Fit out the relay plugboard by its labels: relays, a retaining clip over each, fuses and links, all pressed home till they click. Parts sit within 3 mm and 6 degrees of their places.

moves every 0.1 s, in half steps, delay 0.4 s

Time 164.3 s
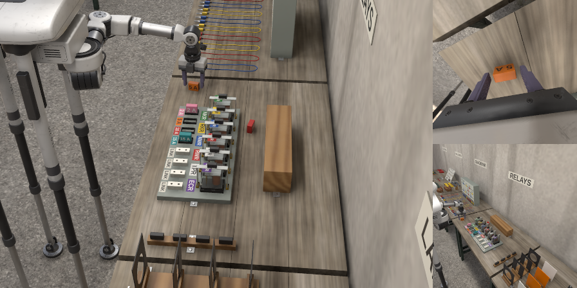C539 R472818743500600500597500474061e383749744

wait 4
R500482496e497500501
R500464488
R498450464500496500500
R499448436500494500500
R497452407500492500500
R497460391500492500500
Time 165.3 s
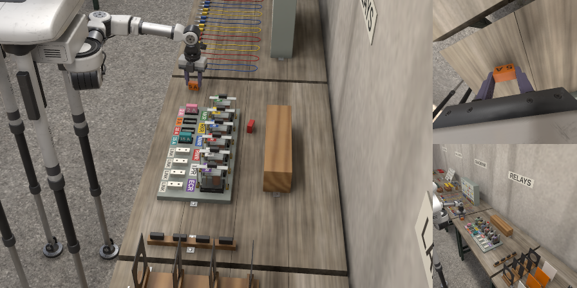C539 R472816743500600500597500474043e382749744

R498466382499492502500
R496468381499490502500
R496472381499490502500
R496478379498490499500
R496488379498492499500
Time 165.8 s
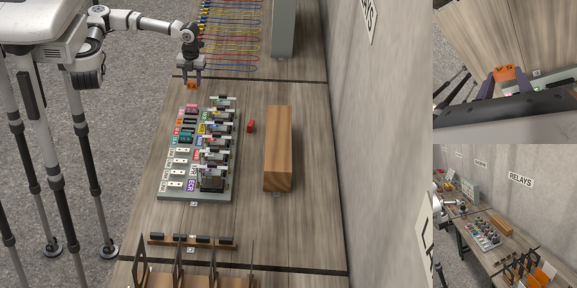C539 R472805723501600500598500480043e383742744

R496498381499492502500
R497518400499492502500
R498534425
R498542457498496499500
R500536481
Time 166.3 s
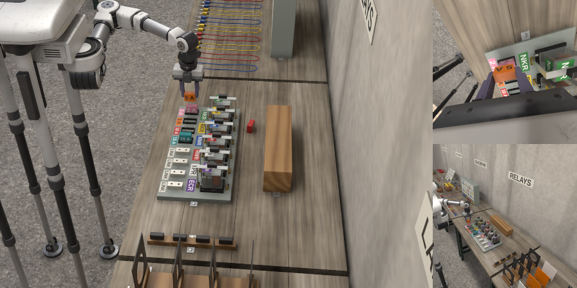C539 R471800696501600500599499487043e394737743

R500522496
hold
hold
R499500502
hold
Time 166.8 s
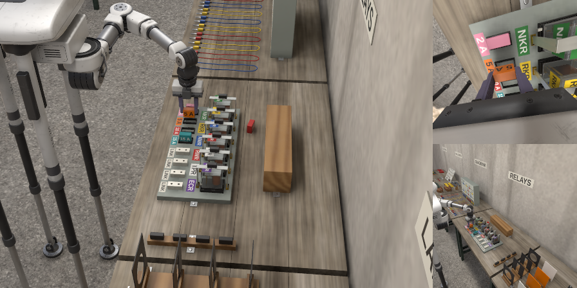C539 R471808680500600500600500491043e405739741

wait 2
R503508499
R504514498
R504520498
R501520498
R500522500e502520501
R500526500
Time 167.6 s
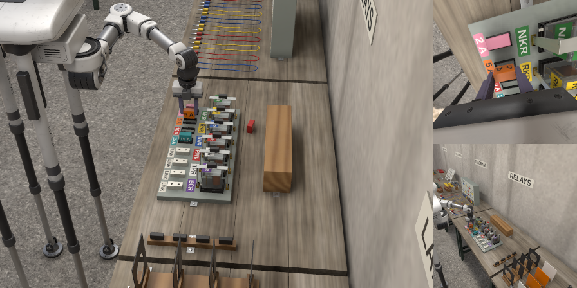C539 R471809680500600500600500491043e406740741

R500532500
R500536500
hold
hold
R500514500
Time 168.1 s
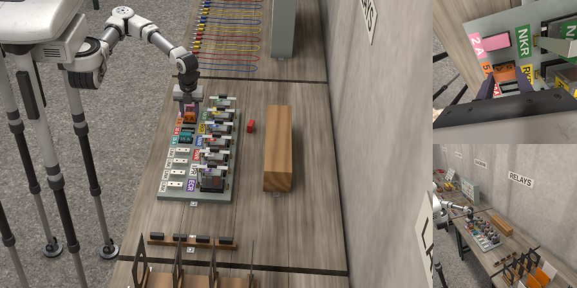C539 R472813680500600500600500491043e406743742

R500502500
R500498500
R502496501
hold
hold
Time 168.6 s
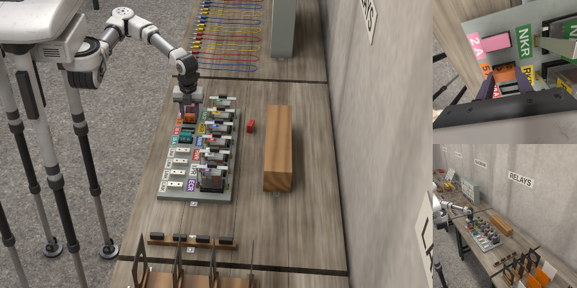C539 R472814680501600500600499491043e407744742

hold
R500496500500500500515
R500498500
hold
hold
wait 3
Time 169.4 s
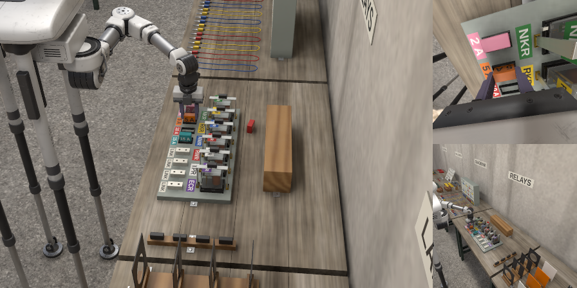C539 R472814680500600500600500491047e406743742

hold
R503482499
R507462500
R514438499
R527424498502502501482
R550416495500506500500
R571420491500510500500
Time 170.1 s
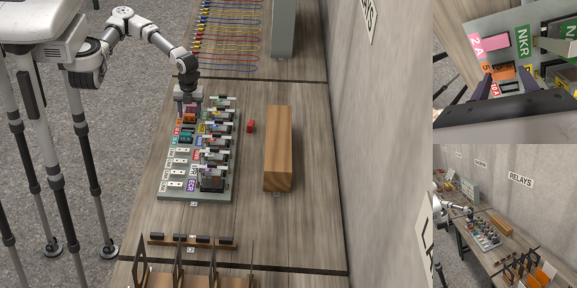C539 R472811680500600500600500491058e406743741

R591440489500512500500
R604464485500512500500
R613490486500514500500
R616504485500514500500
R616516485501514498500
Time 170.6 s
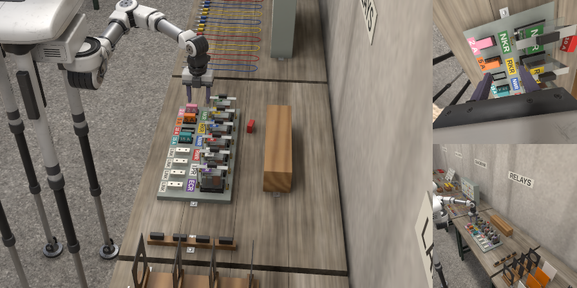C539 R483792678500600500599500487052e413734739

R613524486501514498500
R606542486501514498500
R593558488501512498500
R570572493501508498500
R543576495501504498500
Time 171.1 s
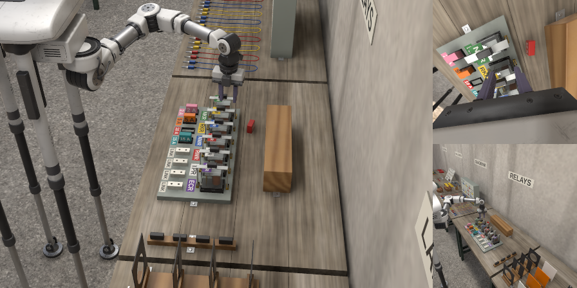C539 R511791675500600500597500475040e435734728

R520566498501502498500
R509546501
R502524501
hold
hold
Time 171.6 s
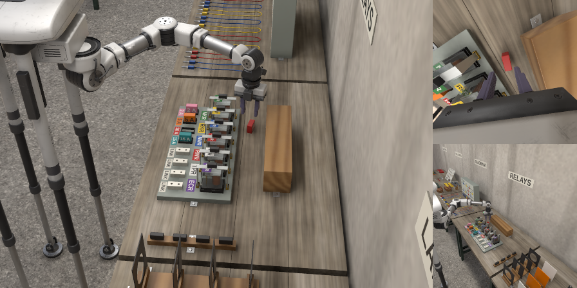C539 R529805672499600500595501468040e450742717

R500500500
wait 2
R503516502
R505532503
R504544500
R503540499500498500500
R500526500
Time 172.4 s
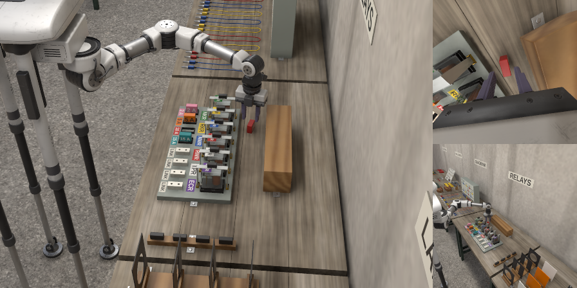C539 R530810672500600500595500468040e451745716

hold
hold
R500500500500500500460
hold
R500502500
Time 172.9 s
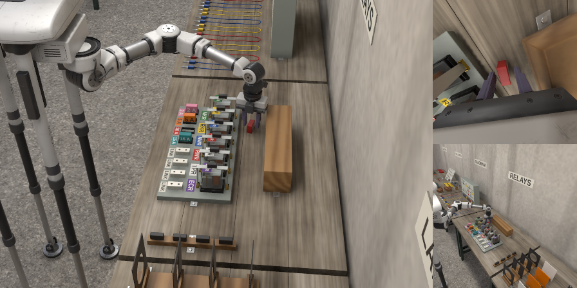C539 R531818673500600500595500468040e452749716

hold
hold
hold
hold
hold
hold
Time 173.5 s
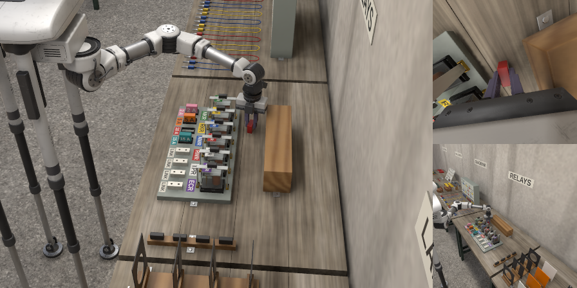C539 R531818673500600500595500468019e452749716

hold
R498482499500502500500
R496460500
R491434499500506500500
R484416500500510500500e489466510
R476400497500518500500e483456513
R467394497500522500500
R455402494500530500500
R444422492499536502500
